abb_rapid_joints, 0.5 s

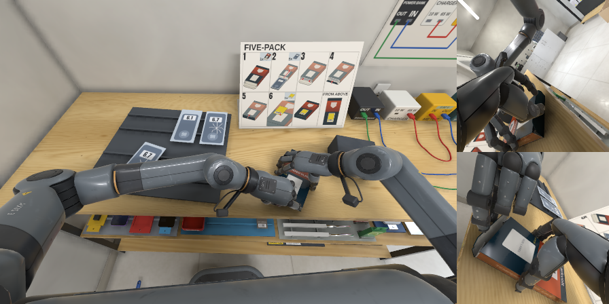R joints -22 52 9 123 -102 61 135, 393 -235 24, 13 4 -99, 60 79 10, 96, tips 17 -12 122, 29 102 125, 6 100 125, -17 101 121. L joints 49 36 -75 107 -81 26 112, 312 -179 41, 12 -50 -86, 41 81 -42, 7, tips 25 -29 123, 26 -69 124, 6 -36 73, -12 -33 68. Torso joints 636. Base. Head -4 53. Camera 124 -5 533, 60 -4 -80, -7 -100 0
T_ROB_R: MoveAbsJ [-22.0,51.9,8.7,123.3,-101.7,60.5,134.9], vmax, fine, tool0;
T_ROB_R: g_MoveTo 96.0;
T_ROB_R: Set_thumb [16.7,-12.2,122.0];
T_ROB_R: Set_index [28.7,102.1,124.7];
T_ROB_R: Set_middle [5.6,100.5,125.3];
T_ROB_R: Set_ring [-17.5,101.2,120.8];
T_ROB_L: MoveAbsJ [49.3,36.0,-75.0,107.0,-81.1,26.4,111.8], vmax, fine, tool0;
T_ROB_L: g_MoveTo 6.9;
T_ROB_L: Set_thumb [24.7,-28.9,123.0];
T_ROB_L: Set_index [25.5,-68.7,124.1];
T_ROB_L: Set_middle [5.6,-36.0,72.7];
T_ROB_L: Set_ring [-12.4,-33.0,67.7];
Set_torso [636.5];
Set_base [0.0,0.0,0.0];
Set_head [-4.2,52.7];

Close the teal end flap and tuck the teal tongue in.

T_ROB_R: MoveAbsJ [-21.9,52.0,8.7,123.3,-101.8,60.6,135.1], vmax, fine, tool0;
T_ROB_R: g_MoveTo 82.4;
T_ROB_R: Set_thumb [18.6,3.1,125.5];
T_ROB_R: Set_index [29.7,96.4,125.6];
T_ROB_R: Set_middle [5.6,95.5,125.3];
T_ROB_R: Set_ring [-19.5,98.6,121.1];
T_ROB_L: MoveAbsJ [51.5,36.5,-73.8,112.7,-115.6,24.9,159.4], vmax, fine, tool0;
T_ROB_L: g_MoveTo 6.7;
T_ROB_L: Set_thumb [23.8,-28.6,123.1];
T_ROB_L: Set_index [25.8,-67.5,124.0];
T_ROB_L: Set_middle [5.6,-36.0,72.6];
T_ROB_L: Set_ring [-12.6,-33.5,67.1];
